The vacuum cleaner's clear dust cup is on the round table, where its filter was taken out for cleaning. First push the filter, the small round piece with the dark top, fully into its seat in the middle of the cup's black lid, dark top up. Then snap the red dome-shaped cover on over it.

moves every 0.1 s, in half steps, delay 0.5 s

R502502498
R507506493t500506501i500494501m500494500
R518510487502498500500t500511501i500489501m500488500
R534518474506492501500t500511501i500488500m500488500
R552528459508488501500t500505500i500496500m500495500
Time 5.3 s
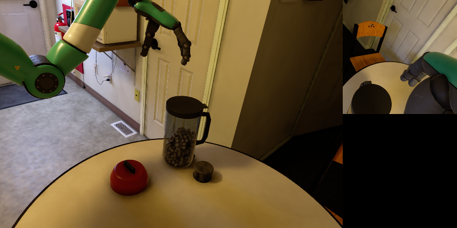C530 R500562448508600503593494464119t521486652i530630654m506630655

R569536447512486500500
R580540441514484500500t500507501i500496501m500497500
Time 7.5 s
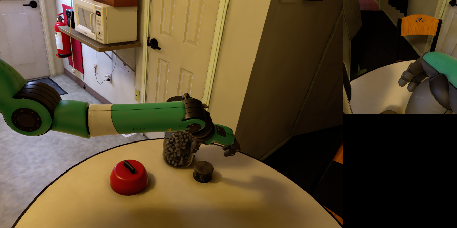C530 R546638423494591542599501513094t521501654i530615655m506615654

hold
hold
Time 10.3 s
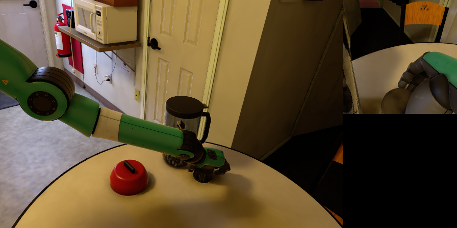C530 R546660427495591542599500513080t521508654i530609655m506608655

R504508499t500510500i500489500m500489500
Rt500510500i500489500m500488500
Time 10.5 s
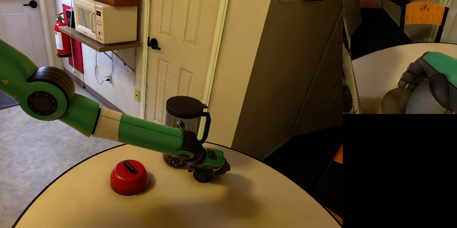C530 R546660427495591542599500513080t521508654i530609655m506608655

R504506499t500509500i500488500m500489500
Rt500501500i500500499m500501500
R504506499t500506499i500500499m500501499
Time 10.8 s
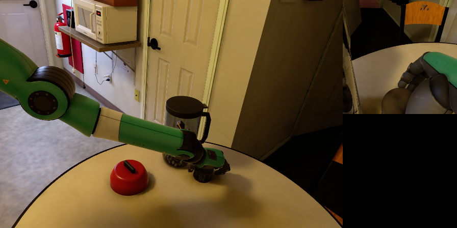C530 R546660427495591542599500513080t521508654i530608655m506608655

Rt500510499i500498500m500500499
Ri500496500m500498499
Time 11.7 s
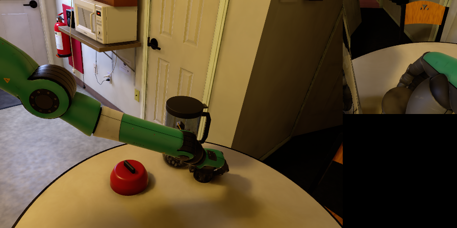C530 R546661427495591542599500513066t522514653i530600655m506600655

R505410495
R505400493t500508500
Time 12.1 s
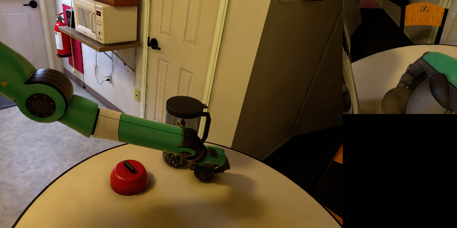C530 R546655427495591542599500513066t521513653i530599654m506600655

R507394495
R507394495
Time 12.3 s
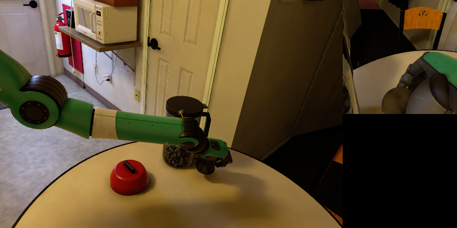C530 R547648427495591541599500513066t521513653i530600654m506600654

R507392495500502502500
R504394497500508502500
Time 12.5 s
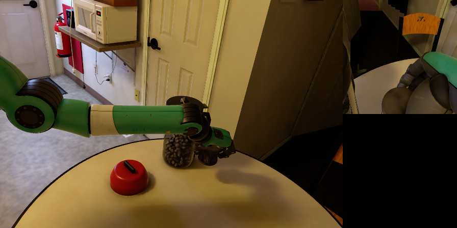C530 R547636426495591541599500513066t521513653i529600654m506600654

R493398507500512500500
R477408522500514500500
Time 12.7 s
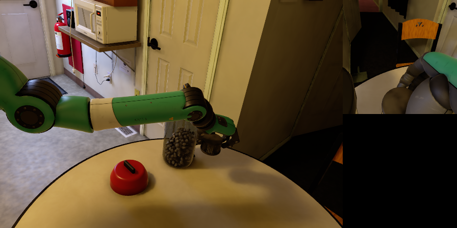C530 R547621426495591541599500513066t521513653i529600654m506600654

R455436546500514502500
R437466563500516502500
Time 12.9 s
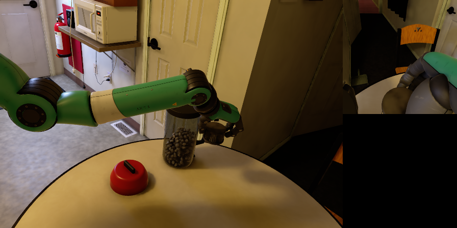C530 R548612426495591542599500512066t521513653i529600654m506600654

R428494570500516502500
R430512568500514500500
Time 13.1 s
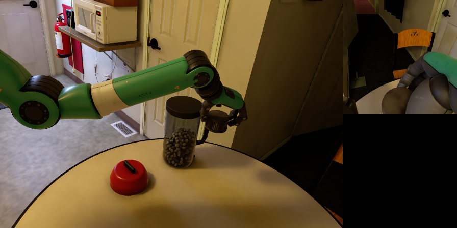C530 R548600425497591542600500508066t521513653i529600654m506600654

R440520558500510500500
R453518546500506502500
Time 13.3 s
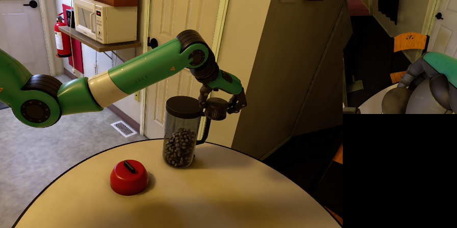C530 R542590430500591542600500501066t521513653i529600654m506600654

R468512531
R483508519
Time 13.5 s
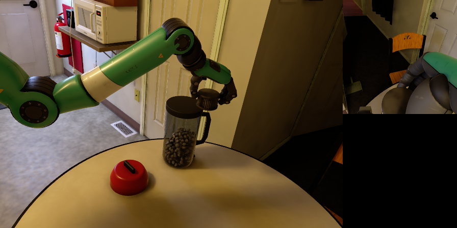C530 R537588436502591542600500496066t521513653i529600654m506600654

R493506509
hold
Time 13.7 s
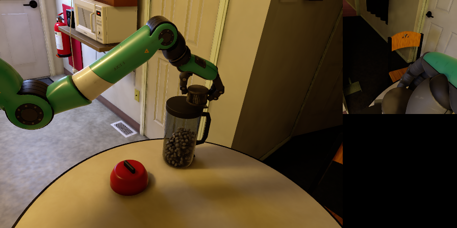C530 R528590444505591542599499490066t521513653i529600654m506600654

hold
hold
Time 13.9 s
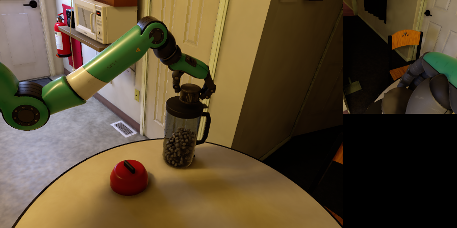C530 R524591448505591542599500488066t521513653i529600654m506600654

hold
hold
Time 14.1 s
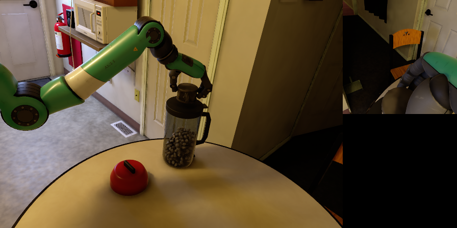C530 R523591449505591542599500489066t521513653i529600654m506600654

R500500498
hold
R500500498
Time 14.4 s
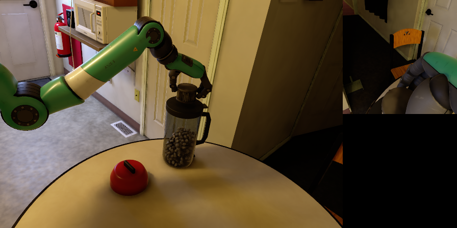C530 R522591450505591542599500489066t521513653i529600654m506600654

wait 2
R504512499
R504522499
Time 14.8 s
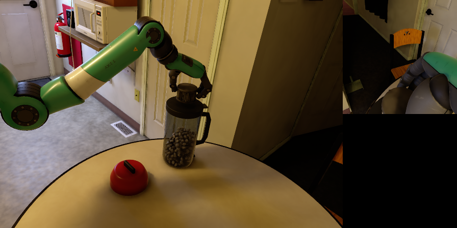C530 R522591449505591542599500489066t521513653i529600654m506600654

R504524497
R502520498
R502516498
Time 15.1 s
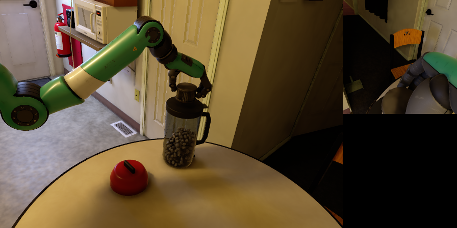C530 R522591449505591542599500489066t521513653i529600654m506600654

R502512500
R502508498
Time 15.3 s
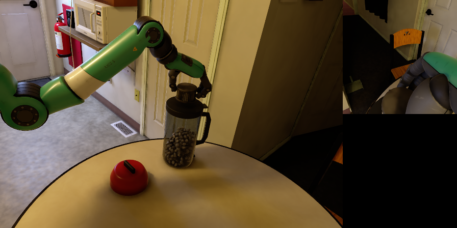C530 R522593450505591542599500489066t521513653i529600654m506600654

hold
hold
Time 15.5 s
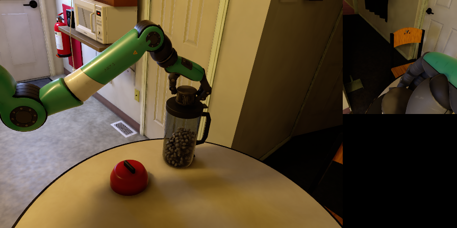C530 R523595449504591542599500489066t521513653i529600654m506600654

hold
R502510498t500517498i500491499m501494499
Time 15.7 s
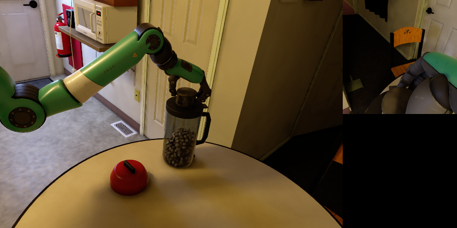C530 R522596449505591542599500489066t521513653i529600654m506600654

R500514498t501529496i500483498m501490498
R500518498t501536494i500478497m501488498
R499524496
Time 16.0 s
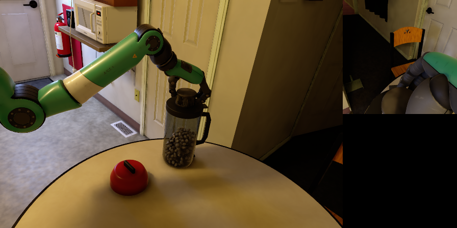C530 R522596449505591542599500489066t522513653i529600654m506600654

R497530496t501536493i499478496m500487497
R497536496t501536493i499477496m500487498
R497542496t501536493
